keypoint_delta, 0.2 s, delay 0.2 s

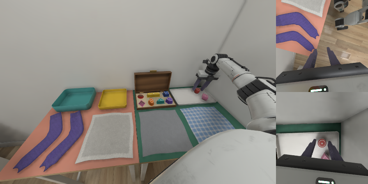R 482 451 587, 2 98 17, 100 0 -8, 53. L -427 338 44, 0 100 0, 52 0 -86, 44. Base. Head -31 39. Camera 1273, 0 64 77, 100 0 0

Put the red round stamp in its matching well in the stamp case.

R500504500540499497460499504 L500500500 B500500500
